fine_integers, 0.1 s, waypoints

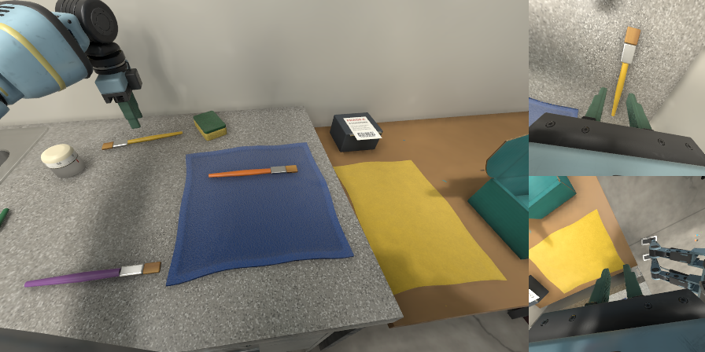R 371 -331 586, 1 1 -100, -100 0 -1, 24. L 647 392 515, 0 0 -100, 93 38 0, 36. Base. Head 7 47. Camera 195 10 832, 68 8 -73, 12 -99 0
37147,-33139,58556,-22117,22178,33,2373,64660,39227,51458,17534,26063,-69,3600,0,0,0,1214,8209

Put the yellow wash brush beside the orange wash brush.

37218,-33164,58451,-22052,22262,-4,2373,65159,40109,51432,17298,26215,-35,3600,0,-12,-1,1212,8238
